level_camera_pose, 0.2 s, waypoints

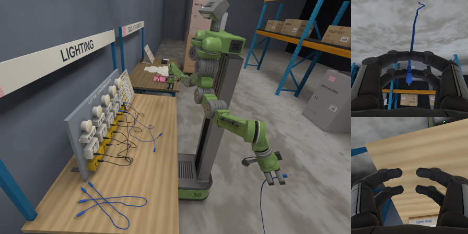R 11 717 1650, 0 100 0, -17 0 -99, 22, tips 18 -19 131, 18 19 131, -18 19 131, -18 -20 131. L 461 526 423, 60 79 -15, 24 0 97, 0, tips 19 7 130, 18 -5 130, -18 -11 129, -18 11 129. Base. Camera 1636, 5 54 84, 100 -10 0
R503679662500600500483500401022t500500500i500500500m500500500r500500500 L615631356560579485524500597000t500500500i500500500m500500500r500500500 B500500500

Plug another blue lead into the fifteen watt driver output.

Rm500501500 Lt500486490i500521484m500520487r500480487
